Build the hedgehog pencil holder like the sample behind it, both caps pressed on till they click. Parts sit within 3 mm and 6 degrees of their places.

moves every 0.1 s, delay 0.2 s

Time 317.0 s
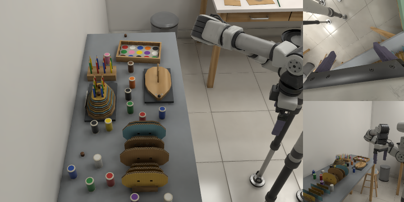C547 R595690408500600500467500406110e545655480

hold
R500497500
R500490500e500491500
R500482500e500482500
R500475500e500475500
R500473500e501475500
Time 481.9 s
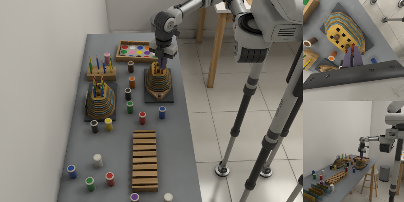C547 R511729517499600499587501451006e584665571

hold
R500500500500500500511
hold
hold
hold
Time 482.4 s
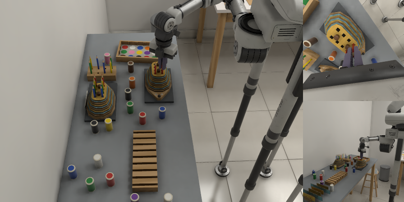C547 R511729517499600499587501451006e584665571

hold
hold
R500497500
R500488500
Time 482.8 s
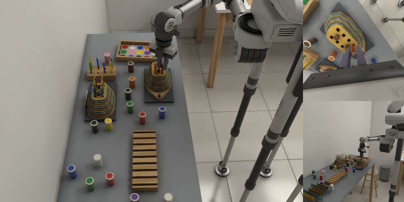C547 R511729517499600499587501451017e584665571

R500476500
R499465501
R494462502500503500500e498479496
R480476506500510500500e486482495
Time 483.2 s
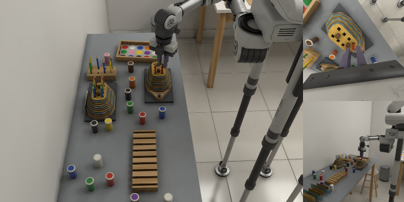C547 R511723517499600499587501451017e585661571

R466494509500517499500
R458505512500520499500
R456507512500521500500
R457507512501521500500e468500494
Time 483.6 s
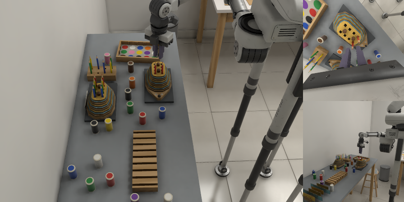C547 R502715520500600499578500438017e576657569

R457507512501521500500e467499492
R457507513501521500500e468499491
R457507512500521501500e468502490
R457507512500521501500e468504489
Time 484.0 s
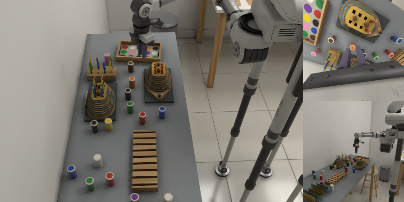C547 R484718525500600500557500418017e563657566

R457507512500521501500e468505488
R457508512501521500500e468505486
R458507512501520500500e469505485
R462507511500518500500e471506485
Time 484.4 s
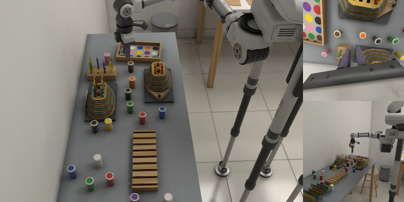C547 R467720530500600500530500405017e550658561

R468507509500516501500
R478512506500511501500
R487515503501506501500
R494511502
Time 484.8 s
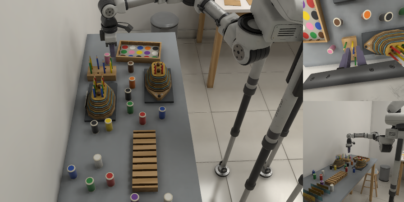C547 R453723534500600500506500400017e539661556

R498504501500501500500
R500500500
hold
hold
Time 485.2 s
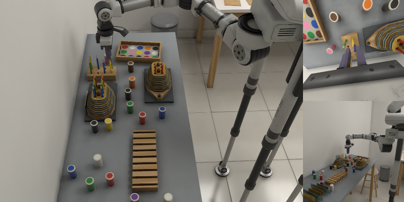C547 R450727535500600500503500400017e538663555

hold
R501508501
R501516501500499501500
R501523501
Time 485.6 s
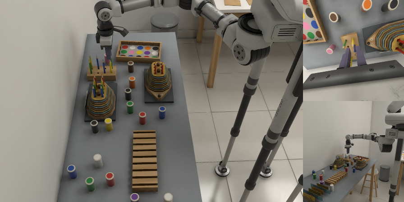C547 R450728535500600500503500400017e538664556

R500523501e500508501
R500521500
R500516500500500500490
R500510499
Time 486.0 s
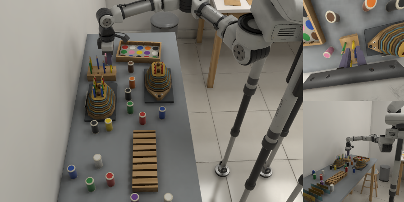C547 R450737535499600500503500400017e538667556

R500505500
hold
hold
hold
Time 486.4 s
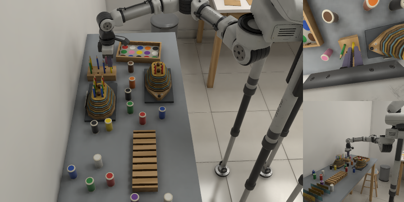C547 R450739535499600500503500400006e538669556

R500501500500500500497
hold
hold
R500491500500500500508
R500480500
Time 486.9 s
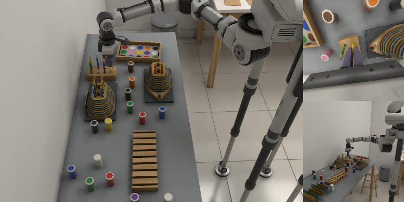C547 R450739535499600500503500400006e538669556

R500469500
R502465500500499500500e504482500
R511469497500494500500e511481504
R522476495500488500500e518485509
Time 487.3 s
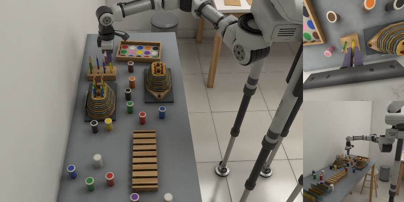C547 R451729535499600500504500400006e539664556

R530484493500483499500e524489512
R532487493500481499500e524492512
R534491492500481499500e526493512
R534492492499481499500e527495512
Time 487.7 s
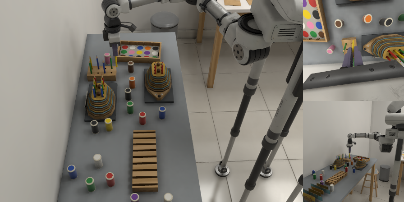C547 R461721532499600500524500403006e548659560

R534492492499481499500e525495510
R533491492500481500500e525495509
R534491492500481500500e526494508
R534491492500481499500
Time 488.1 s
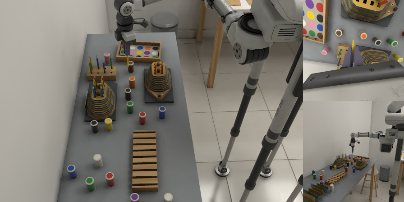C547 R475718529499600500549500413006e558657565

R534491492500481499500
R533492492500481499500
R533492492500481500500
R533492492500482500500e526499505
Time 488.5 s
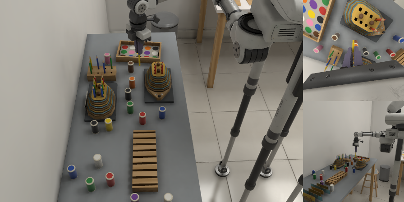C547 R488714526500600500571500429006e569656567

R530496493500483499500e523499504
R525502495500486499500e518502503
R515510496500491499500e511505503
R508515498500496500500
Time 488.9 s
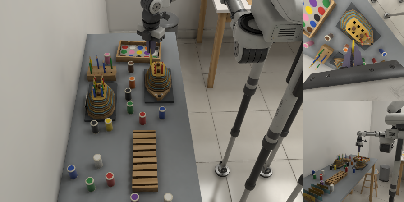C547 R501713523500600500585500448006e578656569

R503512499500498500500
hold
R500501500
hold
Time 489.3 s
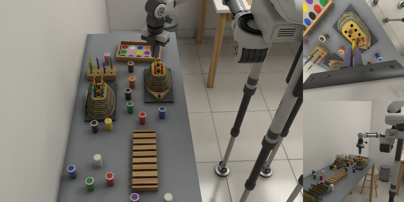C547 R503717522500600500587500452006e580658570

hold
R500505500
R500509501499500500500
R500512500
R500513501
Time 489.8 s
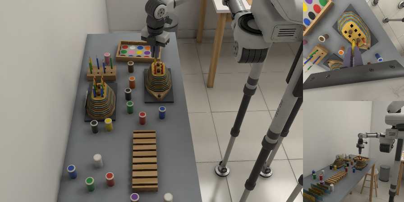C547 R503719522500600500587500452006e580659570

R501516500
R500518500
R500519500
R500517500e500504501
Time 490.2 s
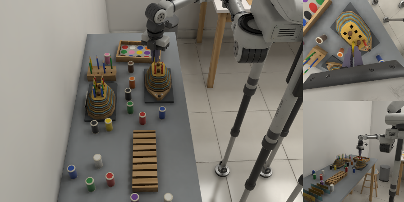C547 R503725522500600499587500451006e580663571

R500510500e499502500
R500503500
hold
hold
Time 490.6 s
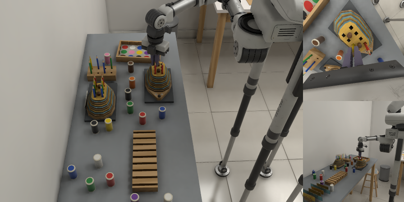C547 R503729522500600499587500451006e579664571

R500501500500500500511
hold
hold
hold
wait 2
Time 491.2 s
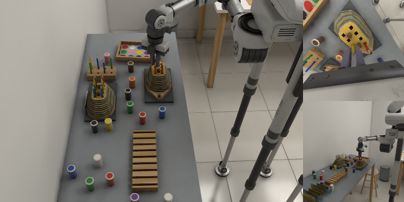C547 R503729522500600500587500451017e579665571

R500494500
R500485500
R500474500
R500466500e503483498
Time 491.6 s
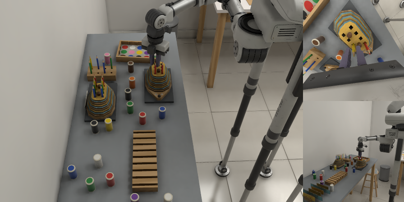C547 R503727522500600499587500451017e580664571

R491468503500504500500e495482496
R475479506500510500500e482487495
R460492509500515500500e470493494
R453502511500518500500e464498493
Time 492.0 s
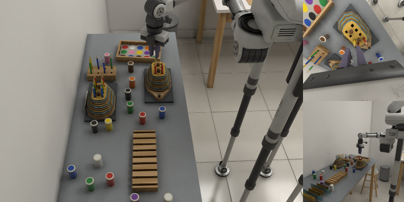C547 R499715524500600500584500446017e577657569

R451505513500519500500e462500491
R451507513500519500500e462504490
R450507512501519500500e462504488
R450507512501519501500e462504486
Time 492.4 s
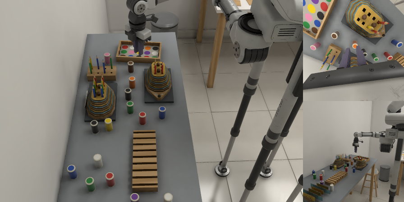C547 R480716528500600499568499427017e562657566

R450507512501519501500e462505484
R450506513500519501500e462506482
R450507513500519500500e461507479
R450507513501519501500e460508476
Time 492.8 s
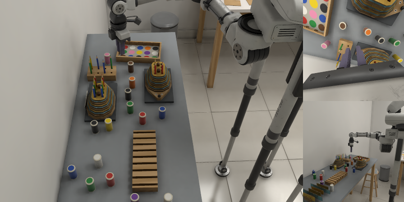C547 R460719533500600499547499412017e546659560

R451507512501519501500e460509473
R451506512501519501500e458508468
R454507512501518500500
R459507510501516500500
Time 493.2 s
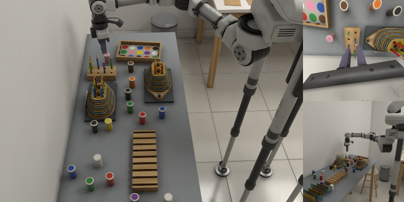C547 R440721538500600500522499402017e530663549

R470510508501512501500
R481514505501508501500
R491514504
hold
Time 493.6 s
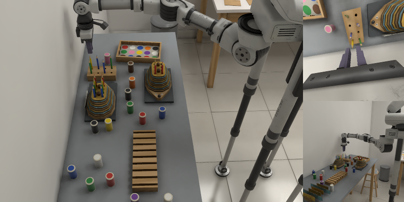C547 R427725542500600500504500400017e517667536

R499502501
hold
hold
R500509500499500500500
R500517501499501501500
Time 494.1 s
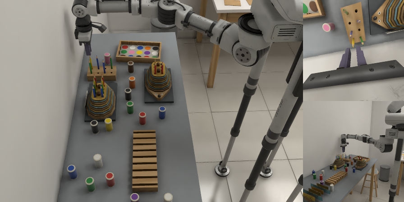C547 R426727542500600500503500400017e516668535

R500523501
R499522500
R500521500
R500517500500500500489
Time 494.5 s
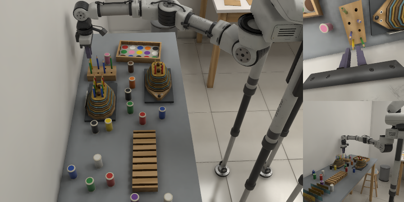C547 R426733542499600499503499400017e517673536

R500511500
R500505500
hold
hold
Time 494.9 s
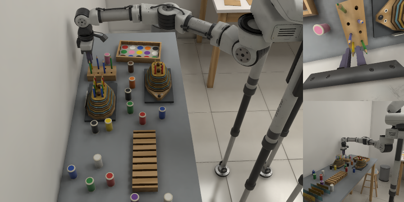C547 R426739542499600499502499400006e516675536

hold
hold
R500490500e499491499
R500479500
R500467500
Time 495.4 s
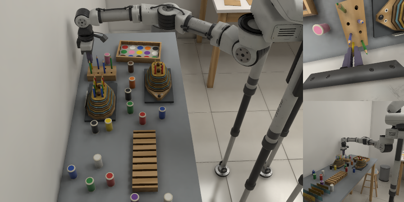C547 R426739542499600499502499400006e516675536

R501463500
R500455500
R501449500500499500500
R507446498500497500500e506471501
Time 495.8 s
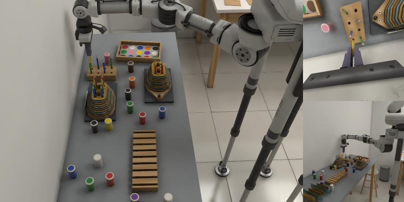C547 R426724542499600499502499400006e517667536

R516450496500494500500e514470511
R531463493500489500500e529474528
R545477490499484499500e542481539
R554488488500482499500e550486542
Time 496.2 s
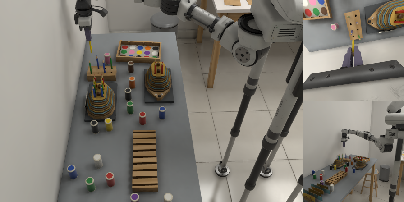C547 R432704540499600500511500401006e523656540

R556491487500481499500e549489536
R556493487500480499500e548492531
R555492487499480499500e546492526
R555493487499481499500e544493522
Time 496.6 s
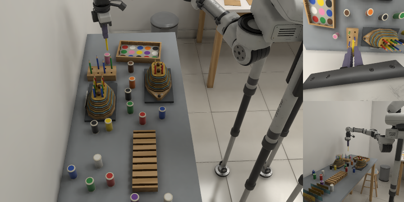C547 R454700536499600500536501407006e542651555

R556493487499481499500e543496519
R556493487500480499500e544498517
R555492487500480500500e542499514
R555492487499480499500e542500512
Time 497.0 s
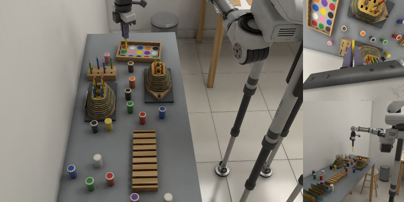C547 R476697530500600500560500420006e560649563

R556492487499481499500e542502510
R555495487499481499500e542505509
R553502487500481500500e540509508
R540520490500485499500e529517508
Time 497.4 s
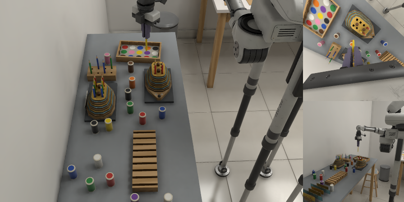C547 R499694525500600500579501438006e578649567

R526538494500491499500e518523507
R511547497499496499500e510525507
R504543499e505521505
R500534500
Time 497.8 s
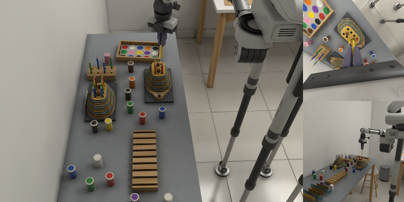C547 R511706522500600501587500451006e587657570

R500525500
R499514500
hold
R500500500
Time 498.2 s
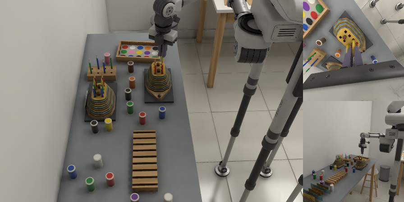C547 R511717522500600500587500451006e587662571

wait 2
R501504500499500501500
R501508501
R501512501
R500513500
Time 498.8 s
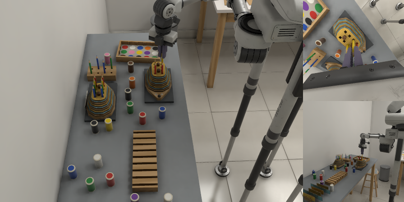C547 R511718522499600499587500451006e588664571

R500516500
R500518500e501505501
R500518500
R500516500
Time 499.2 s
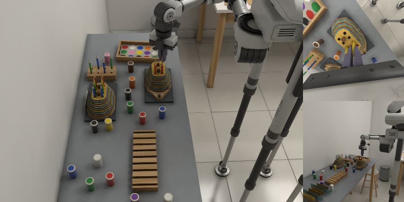C547 R511724522499600499587500451006e588667571

R500510500
R500504500
hold
hold
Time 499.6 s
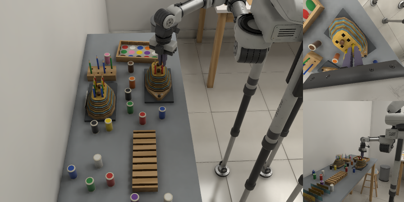C547 R511729522499600499587500451006e588669572

R500500500500500500511
hold
hold
hold
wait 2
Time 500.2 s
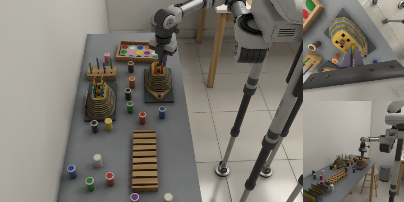C547 R511729522499600499587500451017e588669572

R500494500
R500485500
R500474500
R500466500
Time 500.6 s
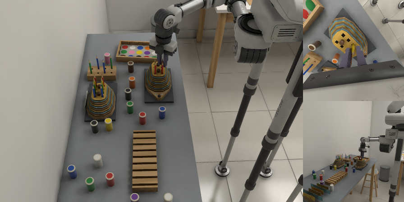C547 R511728522499600499587500451017e588667571

R493468503500503500500e496483498
R480480507500509500500e487485498
R469493510500515500500e476491497
R462502511500518500500e471496497
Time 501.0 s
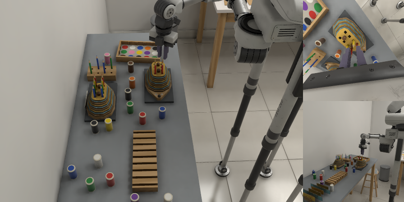C547 R509716523499600499586501449017e586661571

R461506512500519500500e470498496
R461507513500519500500
R461507513500519500500
R460506512500519500500
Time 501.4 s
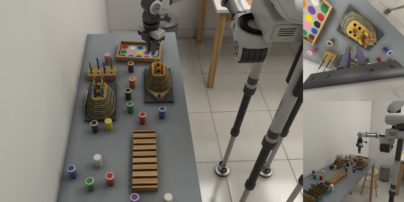C547 R494716528499600499570500429017e574660569

R460507512501519500500e469500492
R461506513501519500500e470499491
R461506513501519501500e470501490
R461506513500519501500e470504489
